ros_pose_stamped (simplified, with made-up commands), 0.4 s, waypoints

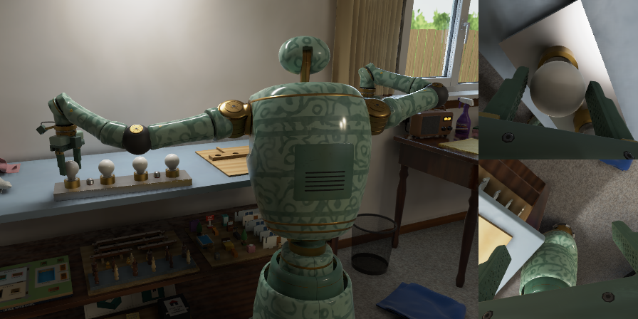R 459 -369 171, 0 1 -100, -33 -94 -1, 110. L 174 784 93, 1 -1 -100, 90 -44 1, 62. Base. Camera -1224 400 522, 95 -13 -28, -13 -99 1
right_pose: {position: {x: 0.4591, y: -0.3689, z: 0.1708}, orientation: {x: -0.986, y: 0.169, z: 0.002, w: 0.004}}
right_gripper: {position: 0.1097}
left_pose: {position: {x: 0.1742, y: 0.7837, z: 0.0926}, orientation: {x: 0.849, y: 0.529, z: 0.002, w: 0.005}}
left_gripper: {position: 0.0622}
base: {forward: 0.0000, left: 0.0000, turn_left: 0.000}

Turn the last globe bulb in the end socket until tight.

right_pose: {position: {x: 0.4591, y: -0.3690, z: 0.1708}, orientation: {x: -0.986, y: 0.169, z: 0.002, w: 0.003}}
right_gripper: {position: 0.1100}
left_pose: {position: {x: 0.1734, y: 0.7836, z: 0.0923}, orientation: {x: 0.524, y: 0.852, z: -0.004, w: 0.003}}
